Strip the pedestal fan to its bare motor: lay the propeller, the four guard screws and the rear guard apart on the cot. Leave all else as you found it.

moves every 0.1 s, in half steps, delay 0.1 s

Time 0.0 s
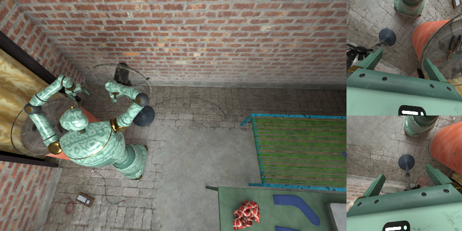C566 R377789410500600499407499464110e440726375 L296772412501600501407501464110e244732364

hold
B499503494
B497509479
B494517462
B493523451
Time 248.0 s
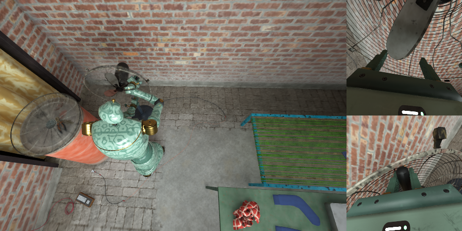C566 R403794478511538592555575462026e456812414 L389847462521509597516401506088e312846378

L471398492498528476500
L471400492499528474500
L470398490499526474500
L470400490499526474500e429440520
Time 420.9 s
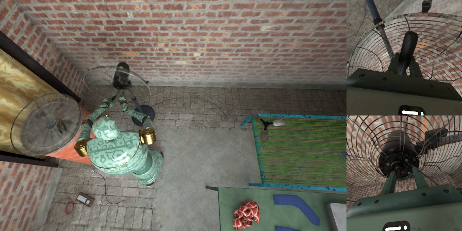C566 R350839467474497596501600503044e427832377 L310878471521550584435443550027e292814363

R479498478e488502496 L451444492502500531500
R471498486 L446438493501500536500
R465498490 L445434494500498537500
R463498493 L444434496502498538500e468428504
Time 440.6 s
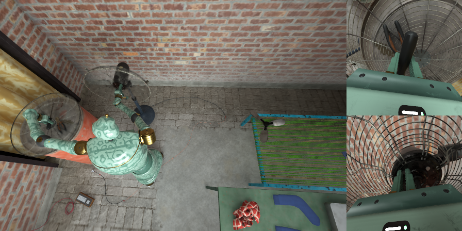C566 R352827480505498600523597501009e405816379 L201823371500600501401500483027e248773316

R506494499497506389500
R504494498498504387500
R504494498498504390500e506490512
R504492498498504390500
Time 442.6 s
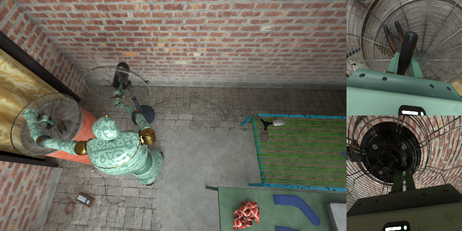C566 R352827480505497600478402498009e408811385 L201823371500600501401500483027e248772316

R500496500505496595509
R500496500505496612500
R501500498505496612500
R501500498505496612500
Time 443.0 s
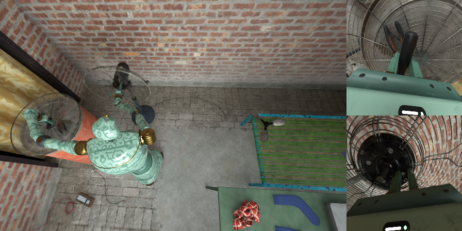C566 R352826480505497600542409495018e407812383 L201823371500600501401500483027e248772316

R501500498506496611500
R501500498506496611500
R501500498505496612500
R501498498505496612500
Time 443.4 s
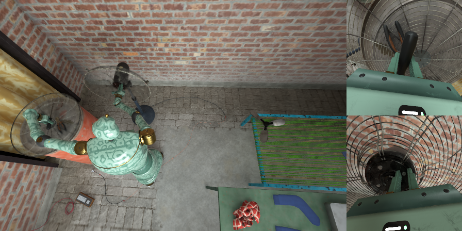C566 R352826480506497600592461494018e406814382 L201823371500600501401500483027e248772316

R501500498506496611500
R501500498506496611500
R501498498505494612500
R501498498505494612500
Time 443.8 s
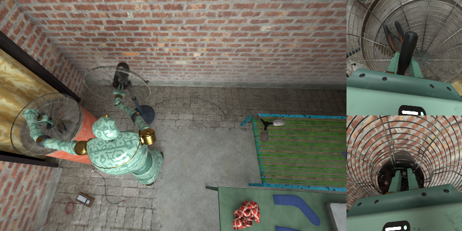C566 R352826480506497600590542496018e405815380 L201823371500600501401500483027e248772316

R503500500505496612500e498500499
R500498500503496611500
R500498500504496610500
R501500498504496610500
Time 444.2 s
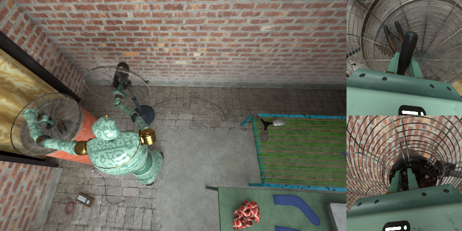C566 R352826480505497600519598502018e405816379 L201823371500600501401500483027e248772316

R501498498505496612500
R501498498505496612500
R501500498505496612500
R501500498504496610500
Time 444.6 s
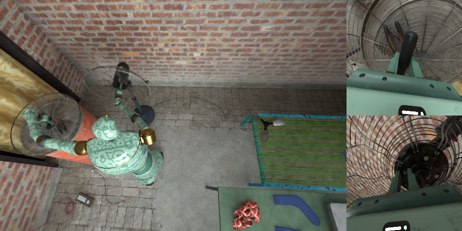C566 R353826480505497600439579506018e404817378 L201823371500600501401500483027e248772316

R500498500504494610500
R500498500505494612500
R501500498505496612500
R500500497505496612500
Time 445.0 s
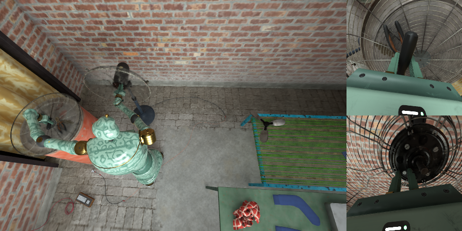C566 R353826480505497600402519505018e403818377 L201823371500600501401500483027e248772316

R500498500504496604500
R502498501502498566500
R501498498502498524500
hold
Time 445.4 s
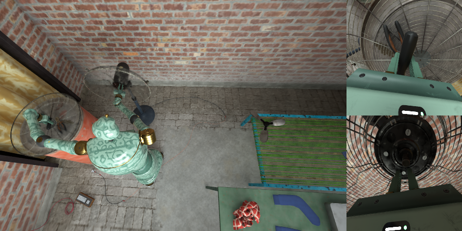C566 R352826480505497600413450503018e402818376 L201823371500600501401500483027e248772316

hold
R501498498498502452482
R501498498497504406500
R502498501496506390500
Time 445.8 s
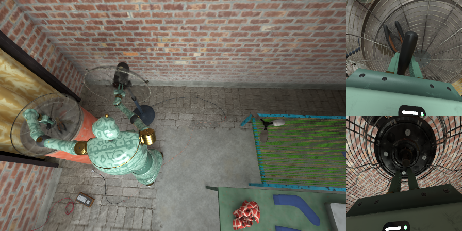C566 R352826480505497600407462503010e403818376 L201823371500600501401500483027e248772316

R500498500495506388500
R503498500495504388500
R503498500495504388500
R503498500497504389500
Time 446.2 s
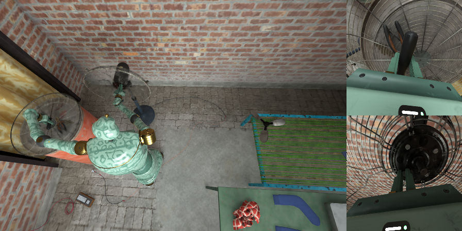C566 R352826480505497600415552505009e404818377 L201823371500600501401500483027e248772316

R503498500497506389500e506492512
R503498500497506389500
R504496501497504389500
R506496499497504389500
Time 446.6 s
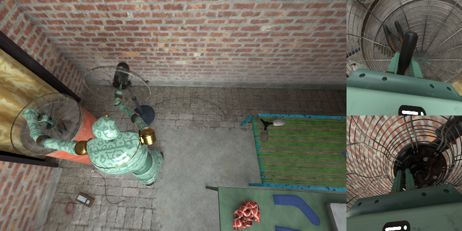C566 R352827480505497600482598504009e405817379 L201823371500600501401500483027e248773316

R506496499498506387500
R506494499498506387500
R506494499497506389500
R506494499497506389500
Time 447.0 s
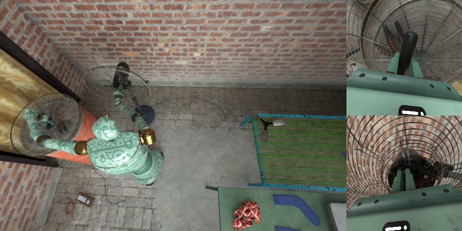C566 R352827480505498600561579499009e406816380 L201823371500600501401500483027e248773316

R504492501497506389500
R504492501498504387500
R503492500498504390500
R503492500498504390500
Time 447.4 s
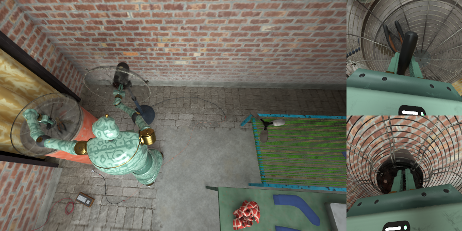C566 R352827479505498600598518496009e407816381 L201823371500600501401500483027e248773316

R503492500498504387500
R503492500498504387500
R503492500498504390500e502482511
R503492500498504390500e502482511
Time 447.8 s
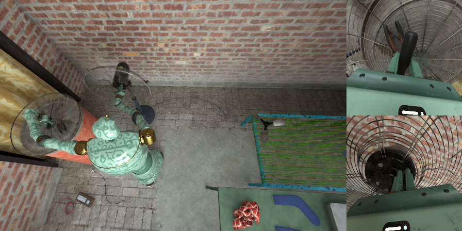C566 R352827479505498600579439495009e408814383 L201823371500600501401500483027e248773316

R502492501498504387500e501486508
R500494500498504387500e500490507
R500494500498504397500
R500494500500502436500
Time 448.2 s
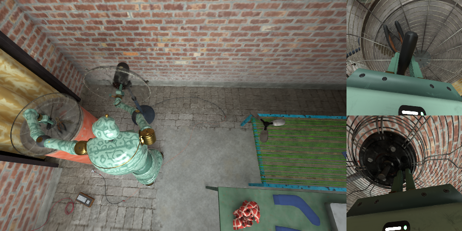C566 R352827479505497600498400498009e408811385 L201823371500600501401500483027e248772316

hold
R502494501501500496500
hold
R500494500502500501500
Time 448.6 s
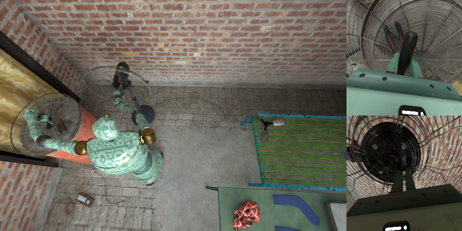C566 R352827479505498600478403499009e408811385 L201823371500600501401500483027e248772316

R500496500503500510510
R500496500504498550509
R501500498504496590500
R501500498506494608500
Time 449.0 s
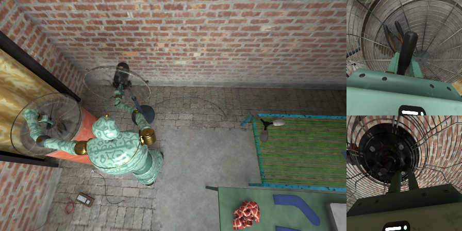C566 R352826479505497600502400497018e408811384 L201823371500600501401500483027e248772316

R501498498505494612500
R501500498505496612500
R501498498505496612500
R500500497506496611500
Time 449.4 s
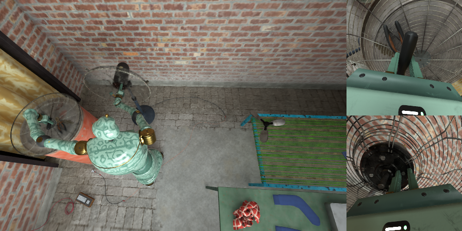C566 R353826480505497600576435494018e407814383 L201823371500600501401500483027e248772316

R501500498504496610500
R500498500503496611500
R500498500505496612500
R501500498505496612500
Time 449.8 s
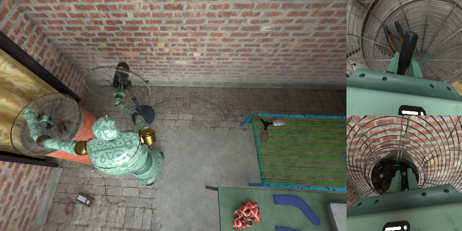C566 R352826480505497600600502495018e406815381 L201823371500600501401500483027e248772316

R501498498505496612500
R501498498505496612500
R501500498506496611500
R501498498506496611500
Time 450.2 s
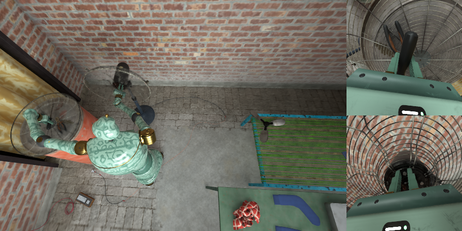C566 R353826479505497600557582499018e405816379 L201823371500600501401500483027e248772316

R500498500505496612500
R500498500503496611500
R501500498505496612500
R501500498506496611500
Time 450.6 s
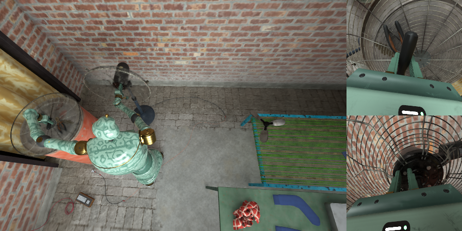C566 R352826480506498600488599503018e404817378 L201823371500600501401500483027e248772316

R501498498506496611500
R501498498505494612500
R500498500505494612500
R500498500503496611500
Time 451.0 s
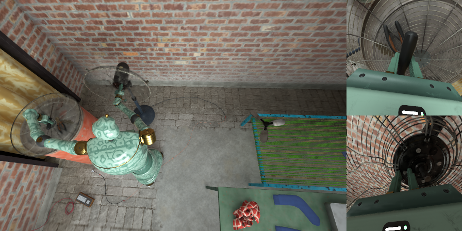C566 R353826480505497600412548506018e403818377 L201823371500600501401500483027e248772316

R501498498503496611500
R501500498506496611500
R501500498506496604500
R500498500502496566500
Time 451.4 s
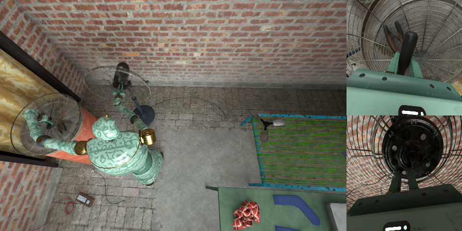C566 R353826480505497600403477504018e402818376 L201823371500600501401500483027e248772316

R500498500501498523500
R501500498
R501500498500500500500
hold
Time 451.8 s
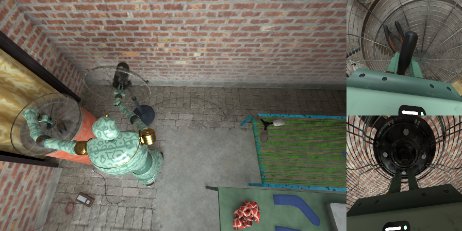C566 R352826480505497600413450503018e402819375 L201823371500600501401500483027e248772316

R503498500500500493482
R501498498499502454500
R501500498496504410500e506494509
R501498498496504390500
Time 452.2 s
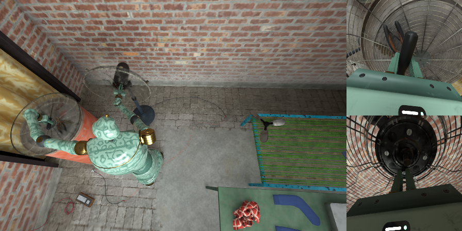C566 R353826480505497600404471504009e403818376 L201823371500600501401500483027e248772316

R501498498497504389500
R501498498497506389500
R503498500497506389500
R503498500497506389500
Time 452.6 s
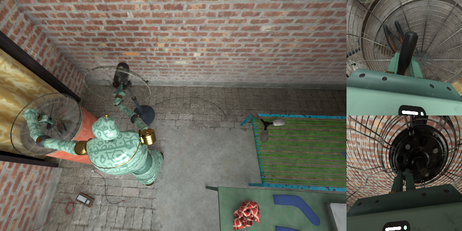C566 R352826480505497600415552506009e404817377 L201823371500600501401500483027e248772316

R504498498497506389500
R504498498495506388500
R506496499495506388500
R506496499497506389500
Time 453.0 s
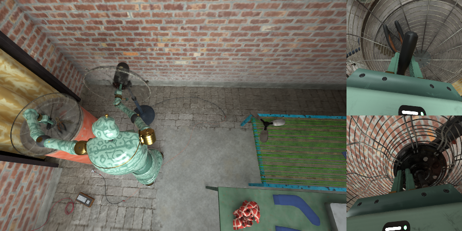C566 R352827480505498600482598503009e404817378 L201823371500600501401500483027e248772316

R506496499498504390500
R506494499497504389500
R506494499497506389500
R504492498498506387500e506492512
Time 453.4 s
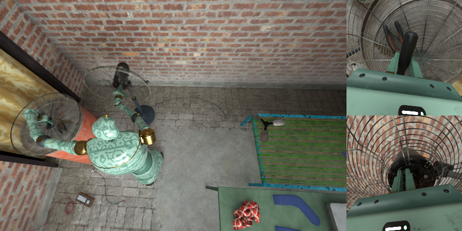C566 R352827479505498600561579499009e405816379 L201823371500600501401500483027e248772316

R504492498498506390500e508490513
R504492498498504390500
R504492498498504387500
R504492498498504387500
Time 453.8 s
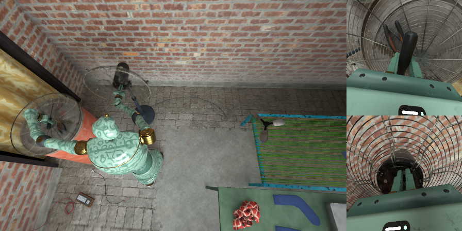C566 R352827479505498600598519495009e407815381 L201823371500600501401500483027e248773316

R503492500498504390500
R501492498498504390500
R501492498497504389500
R501492498498504387500
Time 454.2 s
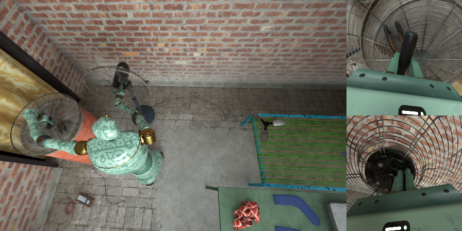C566 R353827479505498600579440495009e408814383 L201823371500600501401500483027e248773316

R501492498498504387500
R500492500497504389500
R500494500498504397500
R500494500500502436500
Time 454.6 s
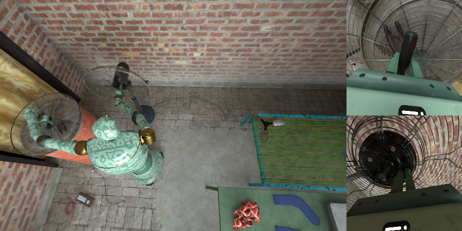C566 R353827479505498600498400498009e408811385 L201823371500600501401500483027e248773316

hold
hold
hold
R500496500503498547510
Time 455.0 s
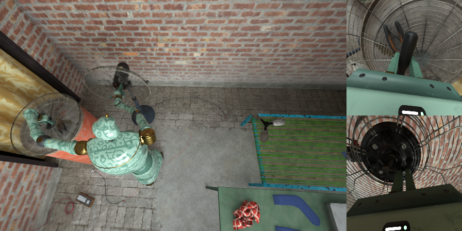C566 R353827479505498600479402499009e408811385 L201823371500600501401500483027e248773316

R500496500506496594509
R498494499506496611500
R501502498505496612500
R501502498505494612500
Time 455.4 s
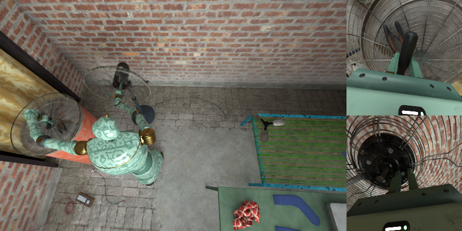C566 R352826479505497600532405495018e408812384 L201823371500600501401500483027e248773316

R501500498505494612500
R501500498505496612500
R501498498505496612500
R501500498506496611500
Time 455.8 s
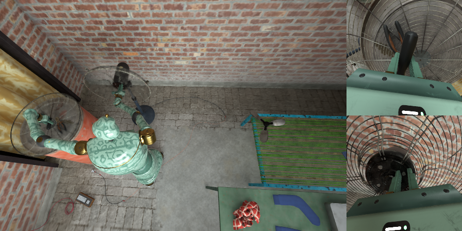C566 R352826479505497600596471494018e407815382 L201823371500600501401500483027e248773316

R501500498506496611500
R501498498505496612500
R501498498503496611500
R501500498503496611500
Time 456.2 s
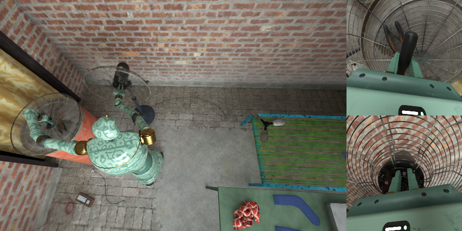C566 R352826479505497600590543497018e406816380 L201823371500600501401500483027e248773316

R501500498505496612500
R501498498506496611500e498500499
R500498500505496612500
R502498501505496612500
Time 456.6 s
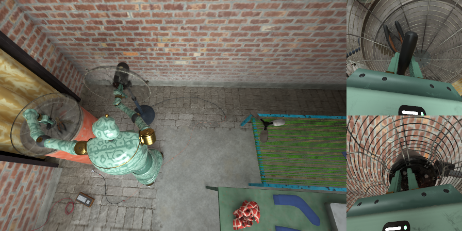C566 R352826479506497600519598502018e405817379 L201823371500600501401500483027e248773316

R501500498503494611500
R501500498505494612500
R501498498505496612500
R498498499504496610500
